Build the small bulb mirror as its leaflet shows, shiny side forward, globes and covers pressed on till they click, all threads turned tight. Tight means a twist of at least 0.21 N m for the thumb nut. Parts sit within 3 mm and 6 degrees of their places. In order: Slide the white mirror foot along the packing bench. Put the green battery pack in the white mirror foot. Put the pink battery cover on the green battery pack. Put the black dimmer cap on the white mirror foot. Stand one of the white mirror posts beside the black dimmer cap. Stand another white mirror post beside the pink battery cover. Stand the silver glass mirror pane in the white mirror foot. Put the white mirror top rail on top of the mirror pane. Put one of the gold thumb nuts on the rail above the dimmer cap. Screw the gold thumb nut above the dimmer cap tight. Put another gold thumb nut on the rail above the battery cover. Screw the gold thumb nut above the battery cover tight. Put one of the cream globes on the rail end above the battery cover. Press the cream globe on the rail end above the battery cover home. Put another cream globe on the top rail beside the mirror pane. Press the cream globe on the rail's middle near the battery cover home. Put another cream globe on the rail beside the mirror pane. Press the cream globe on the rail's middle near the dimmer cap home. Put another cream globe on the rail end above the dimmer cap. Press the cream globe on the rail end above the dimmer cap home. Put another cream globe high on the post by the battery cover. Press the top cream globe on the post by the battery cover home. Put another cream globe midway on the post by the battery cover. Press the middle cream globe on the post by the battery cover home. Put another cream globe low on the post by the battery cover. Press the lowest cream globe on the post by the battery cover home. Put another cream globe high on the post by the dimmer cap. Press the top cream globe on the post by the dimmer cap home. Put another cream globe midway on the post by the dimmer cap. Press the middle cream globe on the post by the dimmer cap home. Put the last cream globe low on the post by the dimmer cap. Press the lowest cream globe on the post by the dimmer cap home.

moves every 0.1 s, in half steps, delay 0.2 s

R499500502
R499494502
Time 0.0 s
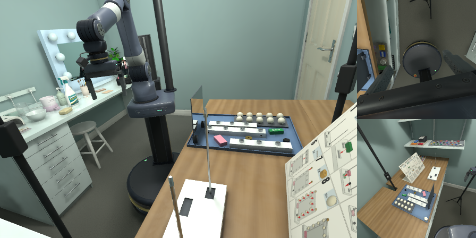C525 R429549425500600501400500498110e438456502

R500480500e500482500
R500462500e500464500
R500452500e499456502
R499452502e501458503
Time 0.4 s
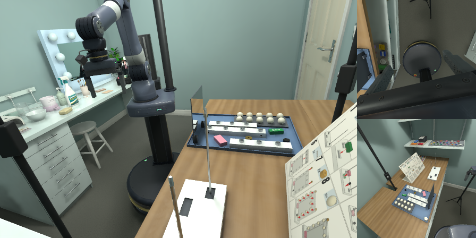C525 R429545425500600501400500498110e438455503

R499454502e499458502
R499460502e501458498
R499478502e500466496
hold
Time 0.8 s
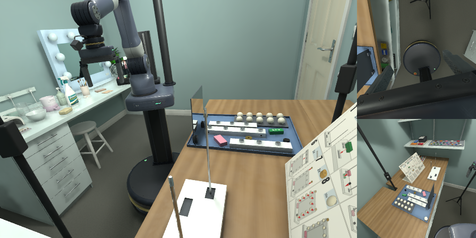C525 R429535425500600501400500498110e438445503

hold
hold
hold
hold
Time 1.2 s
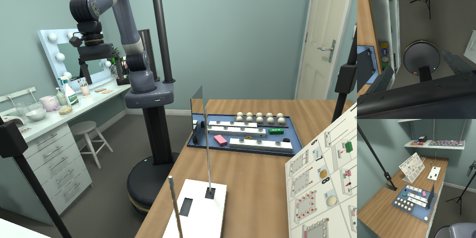C525 R429534425500600501400500498110e438441502

B501499503
B505496510
R498500499 B511491521
B517487533
B522483543
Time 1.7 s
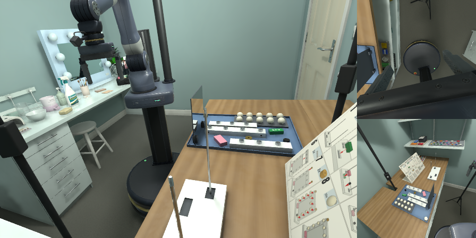C525 R430533425500600501400500497110e438441502

B527480553
B531477561
B535474568
B538472573
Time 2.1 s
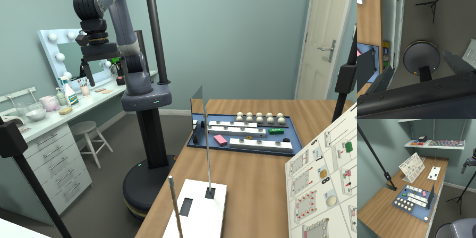C525 R438533415500600501401500484110e436441492

B539472575
B540471577
B540472576
B539472575
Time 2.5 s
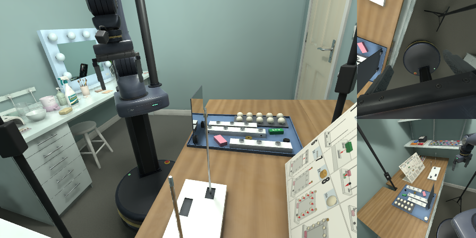C525 R455533400500600501407500463110e437441475

B537473572
B534475567
B530478559
B526481551
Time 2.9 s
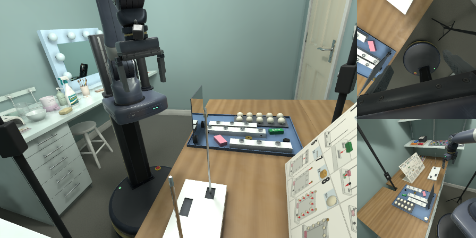C525 R476534389500600501418500443110e440441458

B522484542
B516488531
B510492520
hold
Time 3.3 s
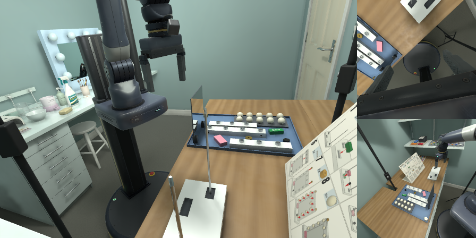C525 R492534384499600501428500430110e446441447

hold
hold
hold
hold
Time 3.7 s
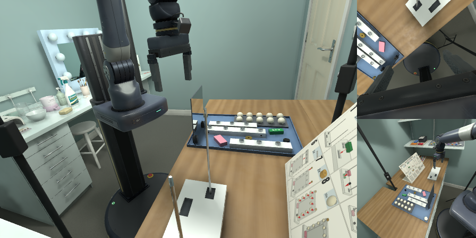C525 R495533384499600500431500428110e447441445

R492530464490508496460
R486560430477516492460
R485570415475518491460
R484570414474516489460
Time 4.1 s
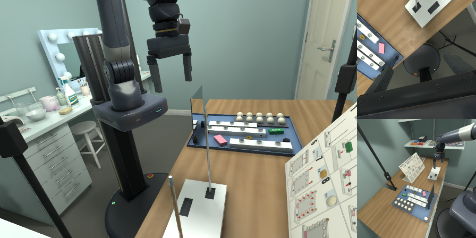C525 R495536381501600497429499430108e447441443

R485570415474514489460
R485570415474514489460
R487568415474512489460
R488568414475510486467
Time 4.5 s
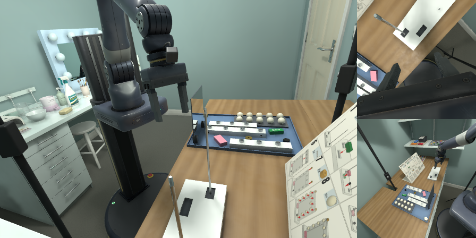C525 R492552362507597479420492440072e451445433

R489566416474510485500
R489566416474510485500
R491568415474508485500
R490568413473506483500
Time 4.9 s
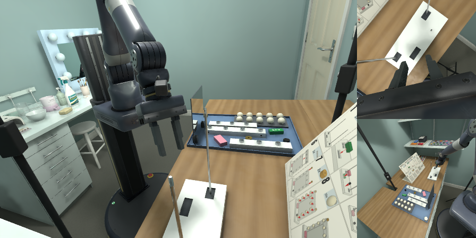C525 R490567344513591461415490448036e455452419

R493564414473506481500
R495564414472504479500
R500562416471502477500
R502558419471502477500
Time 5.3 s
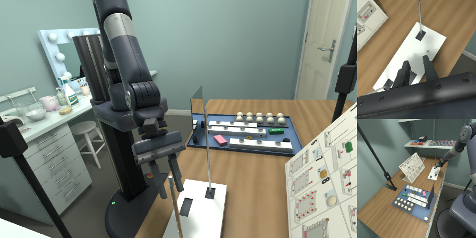C525 R488582325522580444411493455030e457465403

R507548432475500480500
R509534449480500482500
R508518471487500490500
R502506488494500496500
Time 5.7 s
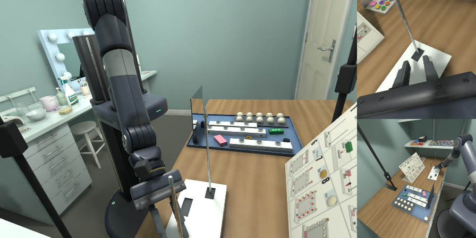C525 R489595308532563430410498457030e457483389

R499498498
hold
hold
hold
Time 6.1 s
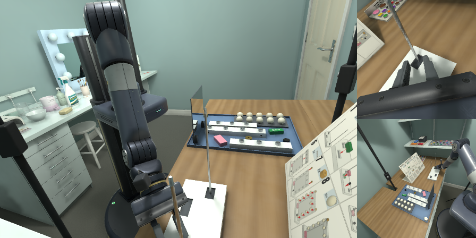C525 R491598304535558426410500457030e457489386

hold
hold
R499496503
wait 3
R505508487498498501500
R513518473
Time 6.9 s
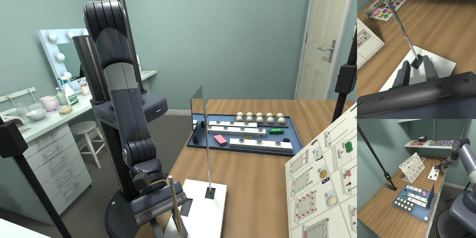C525 R490597304535558426410500457030e457489386

R515520472
R512516478
R509514481
R508512482
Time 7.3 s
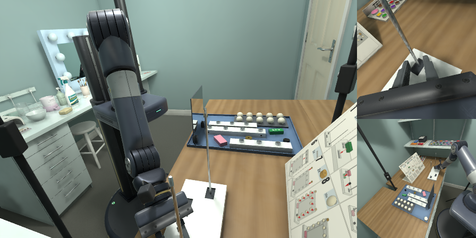C525 R493601299536557426410500456030e458494384

R504506490
hold
hold
R499496503500500500470
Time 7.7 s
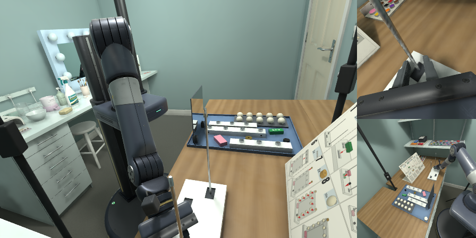C525 R495604296536557426410500456030e459498382

hold
hold
hold
hold
hold
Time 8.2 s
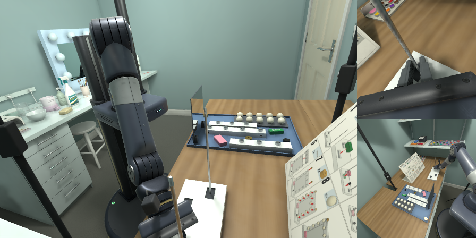C525 R495603296536557426410500456011e459498382

hold
hold
R481498506500508500500
R465498514500516500500
R458498530500518500500
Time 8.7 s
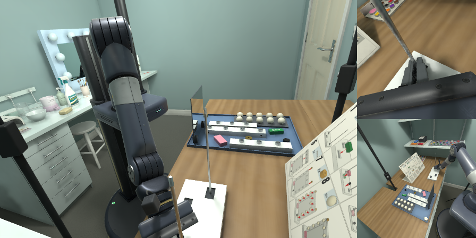C525 R495603296536557426410500456005e459498382

R466500544500518500500
R479500554502514499500
R492500559502510499500
R496500564502510499500
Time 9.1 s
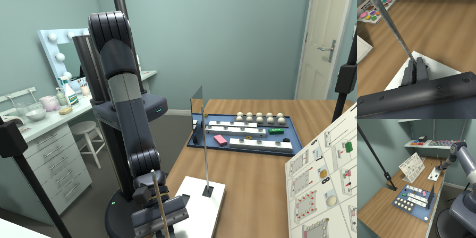C525 R487603301526557422405500468005e459494384

R497500562503508501500
R499500561503508501500
R500500558503510501500
R501500560503510501500
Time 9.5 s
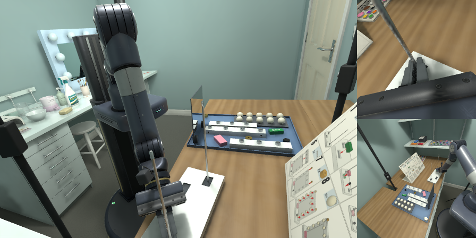C525 R486603313521557420403500475005e462490387

R499500561502510499500
R496500558502510499500
R493500557502512499500
R493500551502512499500
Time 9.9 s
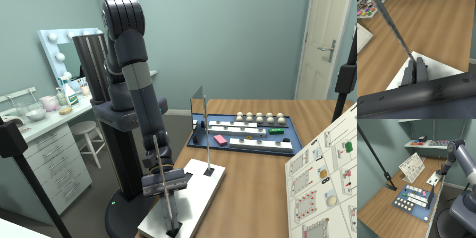C525 R486603325515557419402500482005e468487391

R495500541502510499500
R494500528502508499500
R496500521
R496500517502502499500
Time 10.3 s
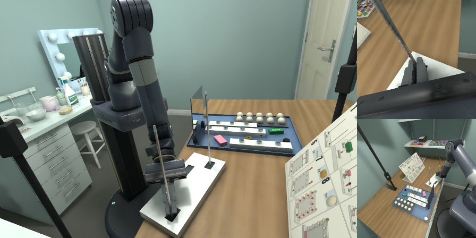C525 R484603334508557418400500490005e472486394

R497500514502502499500
hold
hold
hold
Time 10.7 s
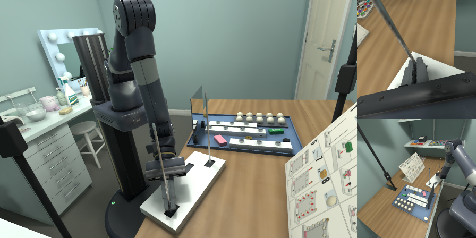C525 R483603336506557418400500493005e474486395

R497500514502502499500
R494500522502504499500
R492500523502506499500
R492500518
R493500516502504499500
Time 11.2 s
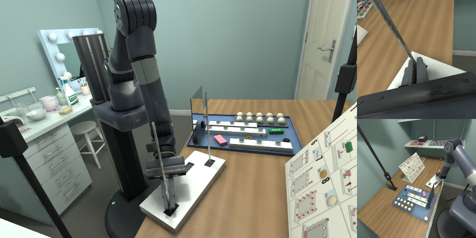C525 R483603338504557418400500495005e474485395

hold
R497500510
hold
hold
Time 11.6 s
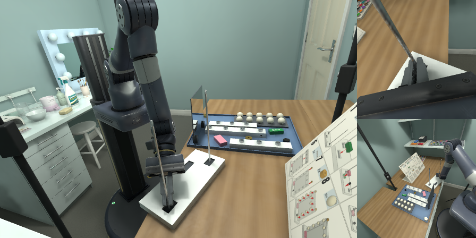C525 R482603340502557418400500498005e475485396

hold
R499500507500500500525
hold
hold
hold
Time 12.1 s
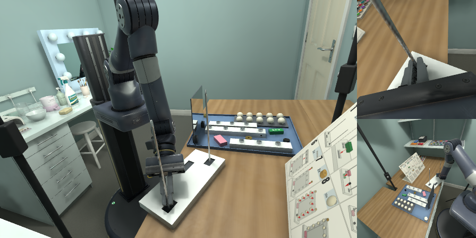C525 R481603341501558418400499498010e475485396

hold
hold
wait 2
R500488515
R499468546
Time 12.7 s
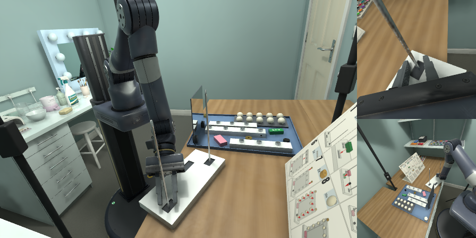C525 R482603341502557418400500498030e476485396

R495456573506496500500
R493454587517492499500
R494456596525486498500
R501456597527482498500
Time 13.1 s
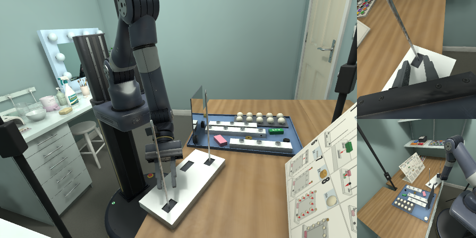C525 R481596352503560420400500496030e476478402

R511454595525480498505
R522452597524476496500
R534452592522474495500
R542450587517470495500
